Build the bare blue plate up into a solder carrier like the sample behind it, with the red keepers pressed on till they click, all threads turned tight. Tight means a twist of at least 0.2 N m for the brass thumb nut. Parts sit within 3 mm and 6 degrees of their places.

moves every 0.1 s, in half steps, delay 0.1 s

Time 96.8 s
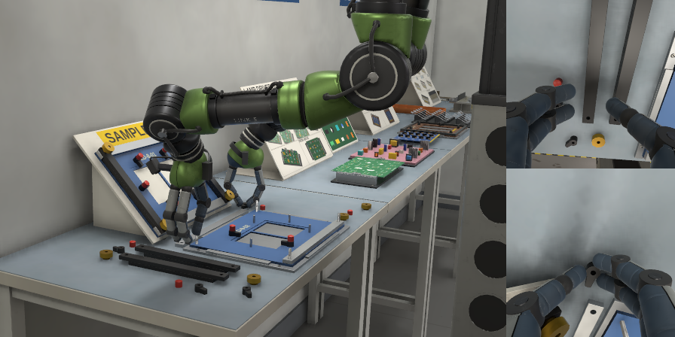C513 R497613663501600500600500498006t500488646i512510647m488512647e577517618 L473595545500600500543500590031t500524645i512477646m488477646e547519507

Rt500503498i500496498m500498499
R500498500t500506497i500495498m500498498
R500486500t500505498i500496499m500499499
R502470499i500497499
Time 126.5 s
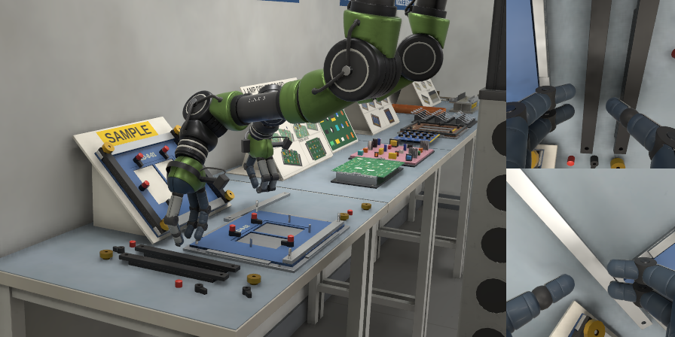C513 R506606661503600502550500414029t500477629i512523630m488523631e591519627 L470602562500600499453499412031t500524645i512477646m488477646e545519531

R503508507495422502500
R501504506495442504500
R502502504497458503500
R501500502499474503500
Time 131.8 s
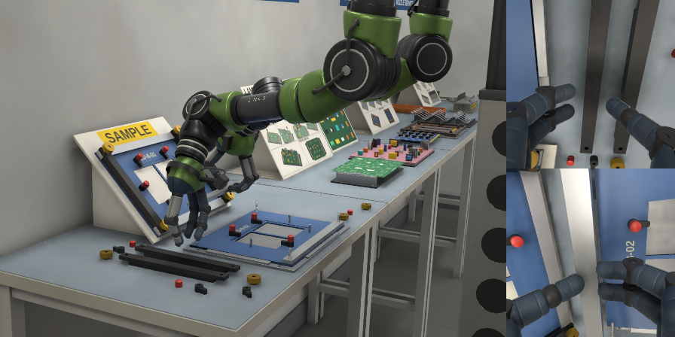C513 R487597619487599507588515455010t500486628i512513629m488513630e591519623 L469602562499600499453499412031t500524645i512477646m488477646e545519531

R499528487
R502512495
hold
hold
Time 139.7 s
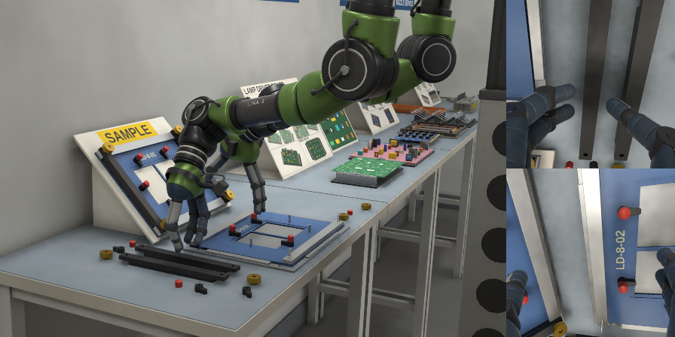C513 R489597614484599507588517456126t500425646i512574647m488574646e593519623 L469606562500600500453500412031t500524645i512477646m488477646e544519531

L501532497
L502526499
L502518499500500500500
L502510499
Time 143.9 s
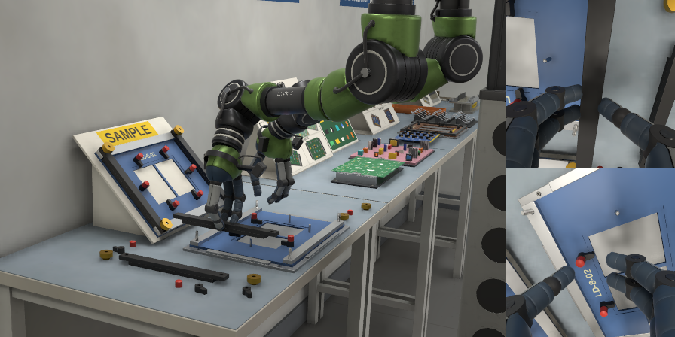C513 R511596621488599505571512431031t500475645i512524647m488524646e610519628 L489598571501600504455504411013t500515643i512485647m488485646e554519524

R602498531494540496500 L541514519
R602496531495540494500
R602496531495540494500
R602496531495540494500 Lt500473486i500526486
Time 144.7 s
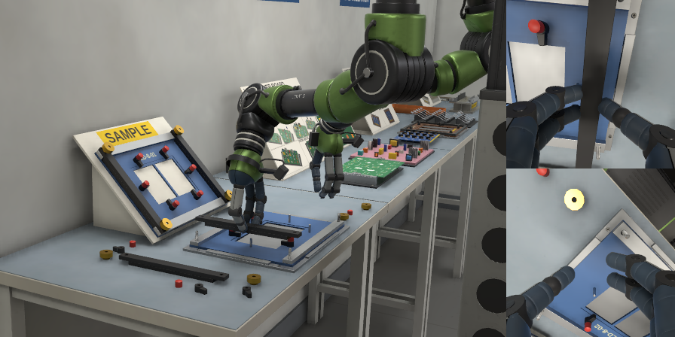C513 R544595631494600502533504406031t500475645i512524647m488524646e632514633 L498600575503600506456507411013t500516643i512485646m488485646e555519522

R592498529497544493500
R583498524498540495500
R567498518498534495500
R550498515498526496500
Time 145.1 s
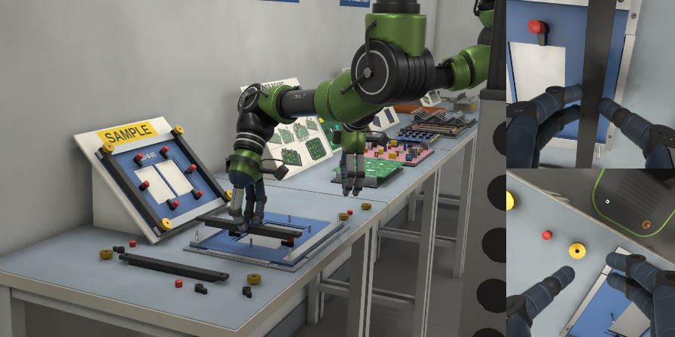C513 R559595636498600500509501400031t500475645i512524647m488524646e641510633 L498600575503600506456507411013t500516643i512485646m488485646e555519522

R530498508
R515500504499508498500
hold
R502500499
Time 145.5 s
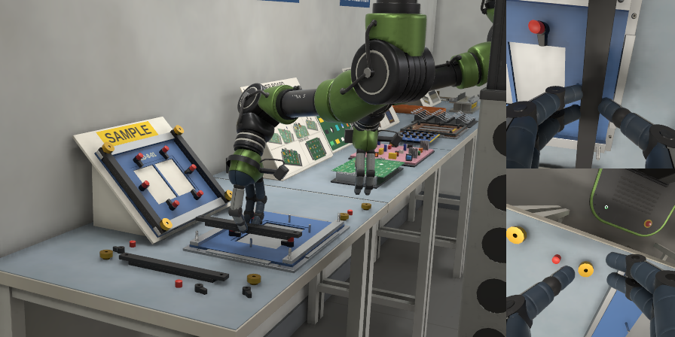C513 R565595638500600500498500400031t500475645i512524647m488524646e645508631 L498600575503600506456507411013t500516643i512485646m488485646e555519522

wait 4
R499500498
hold
hold
R501498497
Lt500473487m500527486
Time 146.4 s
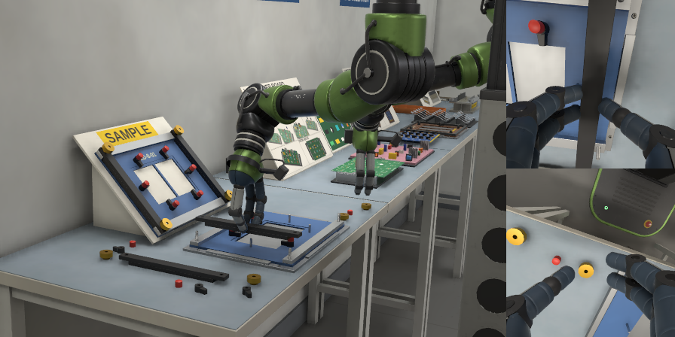C513 R565595638500600500498500400031t500475645i512524647m488524646e644508631 L498600575503600506456507411013t500516643i512485646m488485646e555519522

hold
hold
L500498496
L497498493
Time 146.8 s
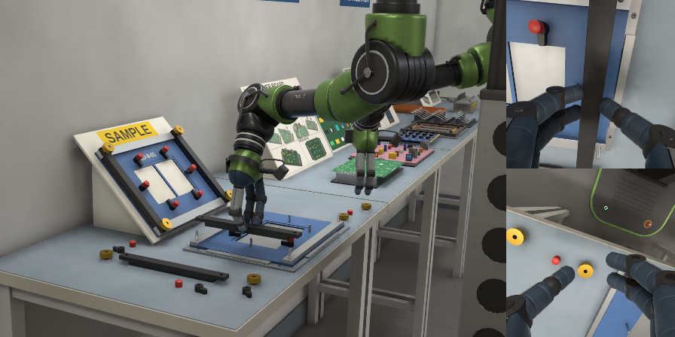C513 R565595638500600500498500400031t500475645i512524647m488524646e644508631 L498600575503600506456507411013t500516644i512486646m488486646e555519522

L495500489
L494500487503498501500
L493502485
L493502485
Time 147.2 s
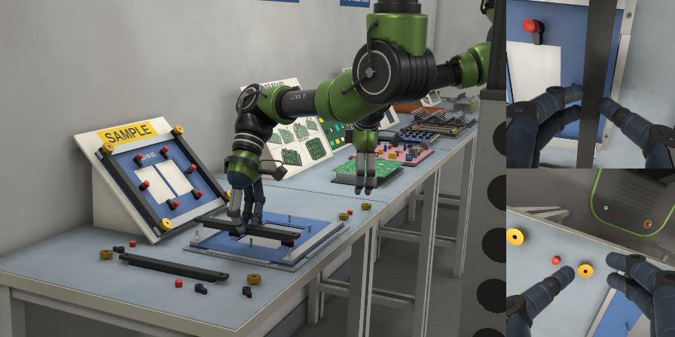C513 R565595638500600500498500400031t500475645i512524647m488524646e644508631 L498600574503600507456508410013t500516644i512486646m488486646e556519521

L492504488
L495504489
L496506491
L498510495
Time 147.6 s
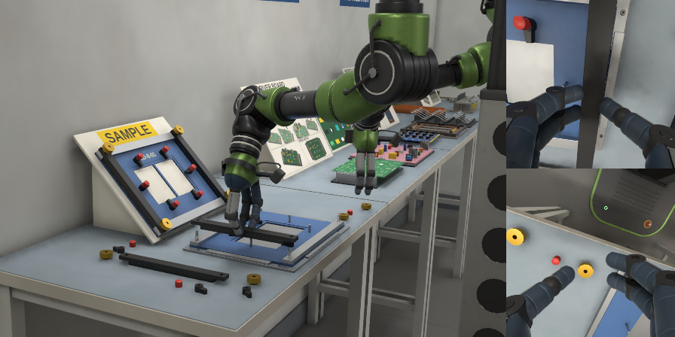C513 R565595638500600500498500400031t500475645i512524647m488524646e644508631 L496601572503600508456508410013t500516644i512486646m488486646e556519521

L499512498
L500514500
L502512499
L502514499
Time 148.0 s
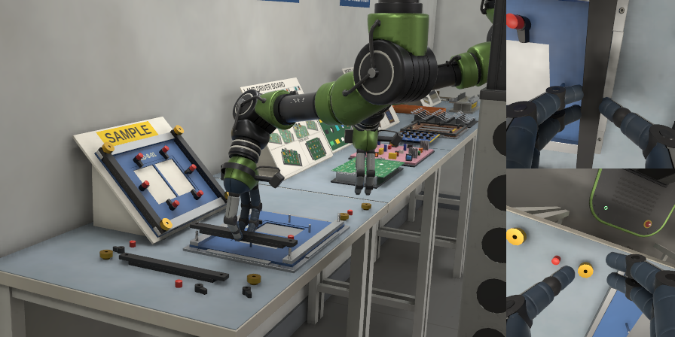C513 R565595638500600500498500400031t500475645i512524647m488524646e644508631 L496603571503600508456508410013t500516644i512486646m488486646e556519521

L502514499
L500514500
L500512500
L501514497
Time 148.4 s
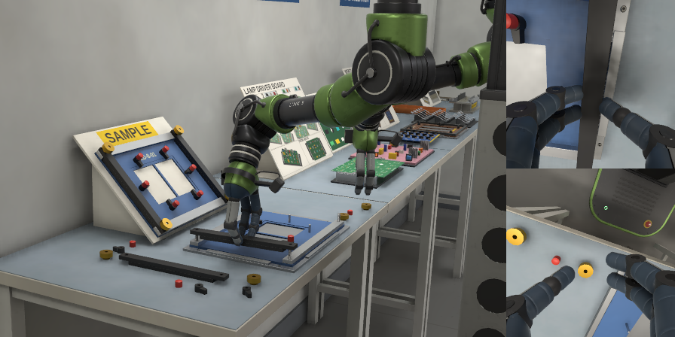C513 R565595638500600500498500400031t500475645i512524647m488524646e644508631 L496606571503600507456508410013t500516644i512486646m488486646e556519522

L501514497
L501514497
L502514499
L502514499
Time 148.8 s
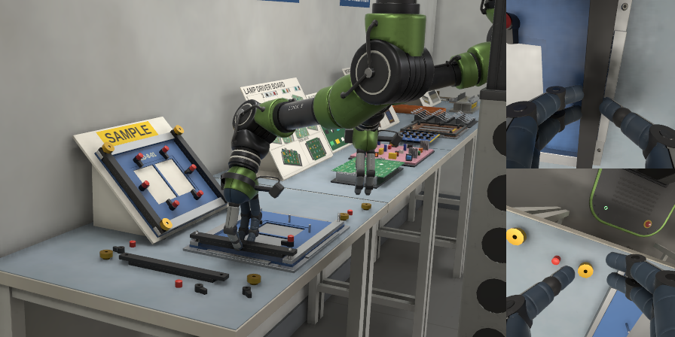C513 R565595638500600500498500400031t500475645i512524647m488524646e644508631 L496608571503600507456508410013t500517644i512486646m488486646e555519523

L502512499
hold
hold
hold
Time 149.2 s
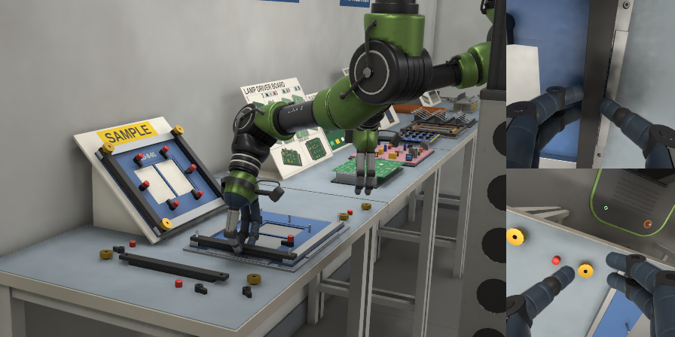C513 R565595638500600500498500400031t500475645i512524647m488524646e644508631 L496610571503600507456508410013t500516644i512486646m488486646e555519523

L500498500
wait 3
L502500499t500475488i500523488m500523488
Lt500488496i500511496m500511496
L500502500t500501500i500499500m500499500
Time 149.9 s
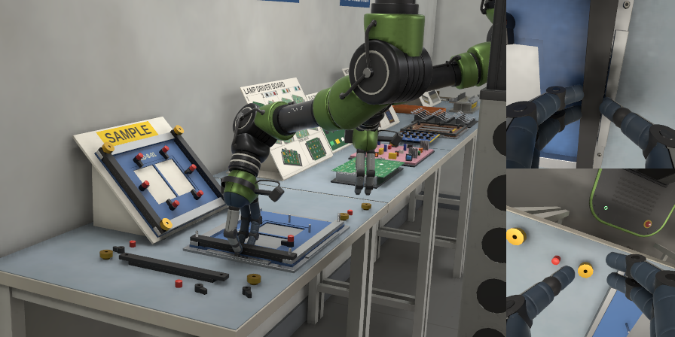C513 R565595638500600500498500400031t500475645i512524647m488524646e644508631 L496610571503600507456508410013t500517644i512486646m488486646e555519523

Lt500502500i500498500m500498500
Lt500503500i500497500m500497500
Lt500503500i500497500m500497500
hold
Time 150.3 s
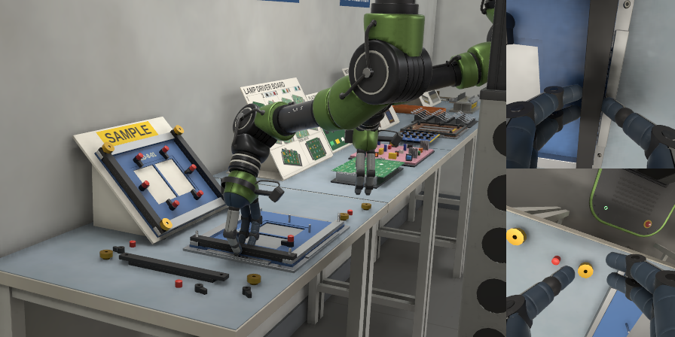C513 R565595638500600500498500400031t500475645i512524647m488524646e644508631 L496610571503600507456508410020t500520645i512483646m488483646e554519523

Lt500502500
hold
L501492497
L501482497
L499464492i500498500m500498500
L494446483i500497500m500497500
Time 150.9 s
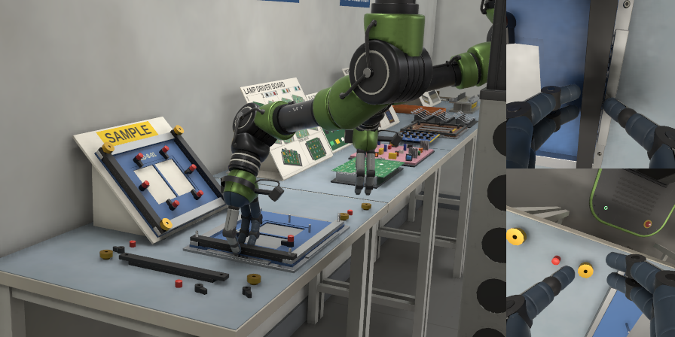C513 R565595638500600500498500400031t500475645i512524647m488524646e644508631 L496609571503600508456508410024t500522645i512481646m488481646e555519523

L482440455498498501500t500501501
L469444422496494502500
L460460395495492502500
L453476381495492502500
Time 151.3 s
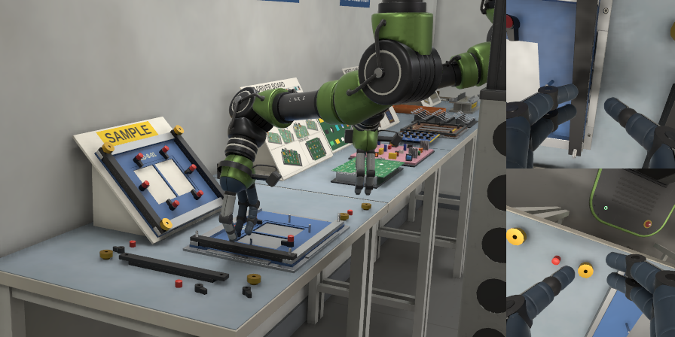C513 R565595638500600500498500400031t500475645i512524647m488524646e644508631 L494600566503600507457507410027t500523645i512479646m488478646e559519520

L452492377495494502500
R500500500 L452504377493494503500
L455514384492492501500
L458520392492492501500
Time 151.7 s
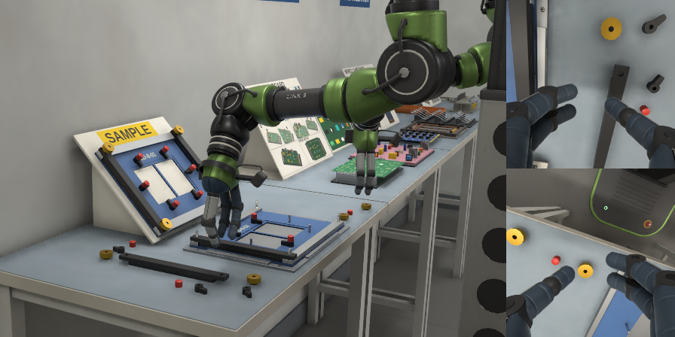C513 R565595638500600500498500400031t500475645i512524647m488524646e645508631 L486598546502600505461505408028t500523646i512478646m488478646e564518519

L465524411493494503500
L473524431493496503500
L482518455
L489510476496498502500
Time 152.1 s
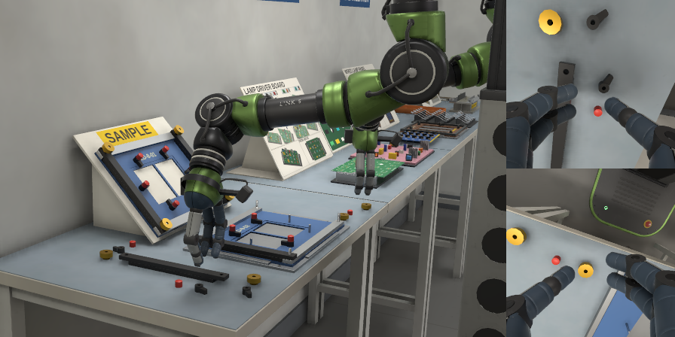C513 R565595638500600500498500400031t500475645i512524647m488524646e644508631 L480601531501600501464502407028t500523646i512478646m488478646e564518523

hold
hold
hold
hold
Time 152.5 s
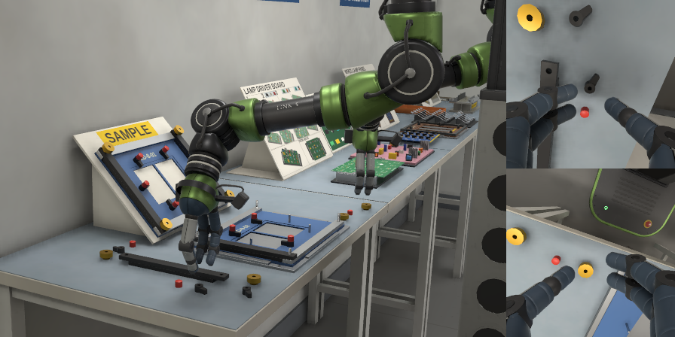C513 R565595638500600500498500400031t500475645i512524647m488524646e644508631 L478602528500600500465500406028t500523646i512478646m488478646e563519523

hold
hold
L500500500
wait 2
L500510500t500499500m500501500
L499520498t500492497i500506498m500506498
L499532498t500497500i500503500m500503500
L499538498t500491497i500506498m500506498
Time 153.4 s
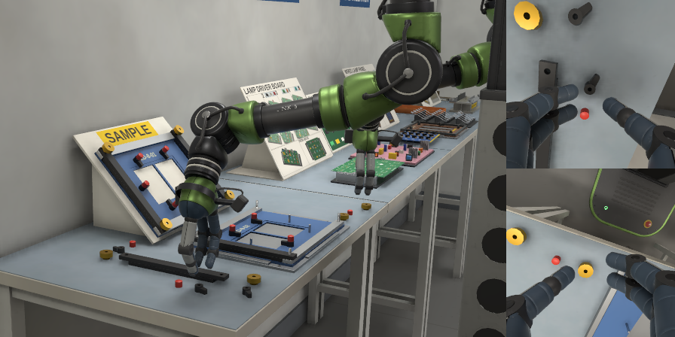C513 R565595638500600500498500400031t500475645i512524647m488524646e644508631 L478604528500600500465500406021t500519644i512481646m488481646e562519523

L499540498t500483493i500513496m500514496
L499536498t500498500i500502500m500502500
L500528500501500502500t500494498i500506499m500506499
L502520499t500511505i500493503m500492503
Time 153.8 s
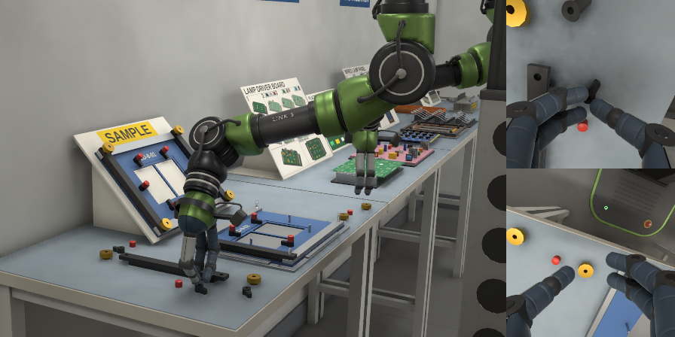C513 R565595638500600500498500400031t500475645i512524647m488524646e644508631 L478611528500600500465500406004t500510642i512488644m488489644e560519524

hold
Lt500510503
L502502499t500504501
hold
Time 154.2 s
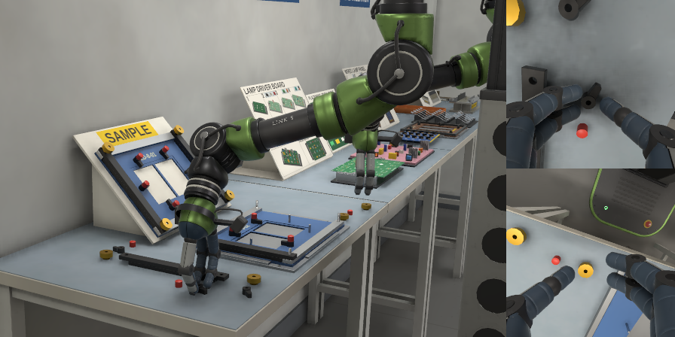C513 R565595638500600500498500400031t500475645i512524647m488524646e644508631 L478613528500600500465500406019t500519645i512483646m488482646e559519524

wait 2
Lt500495500i500504500m500505500
hold
Lt500495500i500505500m500505500
Lt500495500i500505500m500505500
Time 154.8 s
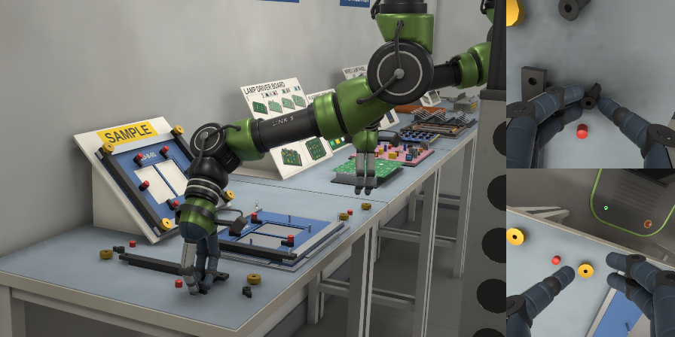C513 R565595638500600500498500400031t500475645i512524647m488524646e644508631 L478613528500600500465500406013t500515645i512485646m488486647e559519524

Lt500495500i500505500m500505500
Lt500495500i500505500m500505500
Lt500499500i500501500m500505500
Lt500497499i500502499m500502499
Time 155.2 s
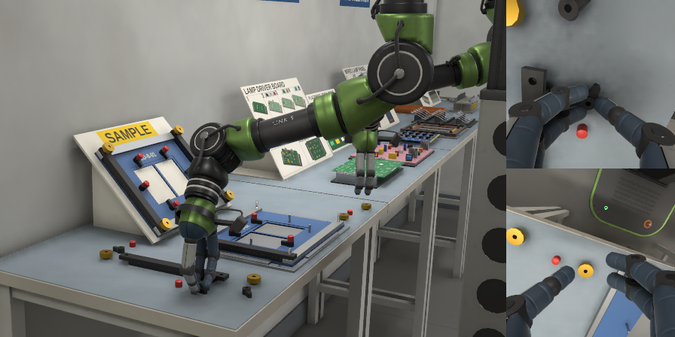C513 R565595638500600500498500400031t500475645i512524647m488524646e644508631 L478613528500600500465500406005t500512646i512489647m488490647e559519524

Lt500495497i500503498m500503498
Lm500502498
L500494500t500494498i500504499m500504499
L500482500t500495499m500504499
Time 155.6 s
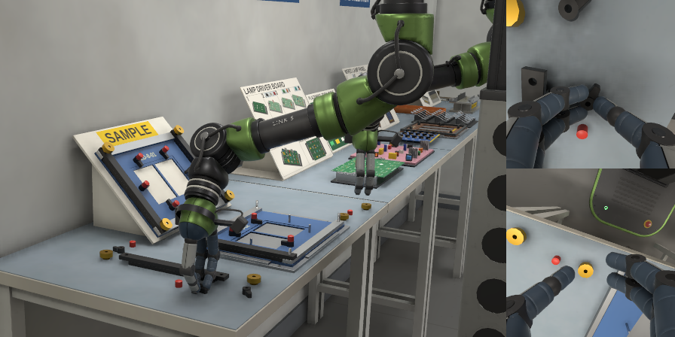C513 R565595638500600500498500400031t500475645i512524647m488524646e644508631 L478613528500600500465500406004t500511645i512489646m488490647e559519524

L507468510500490500500
L514458527500470500500
L525456550500444500500
L534460572500422500500
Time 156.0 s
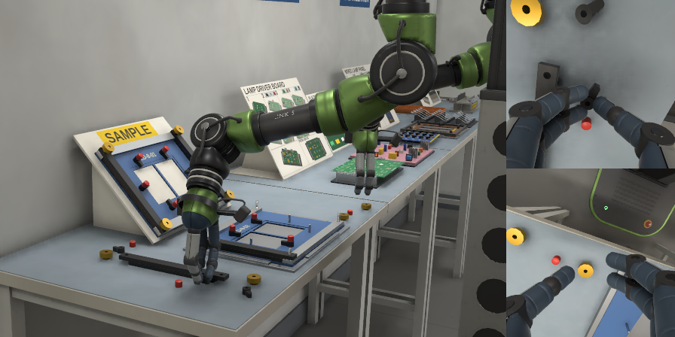C513 R565595638500600500498500400031t500475645i512524647m488524646e644508631 L479608530500600500474500403004t500511646i512489647m488490647e560519524

L541468587503408503500
L547476595508400507500
L550482598513398514500
L552486597521400517500
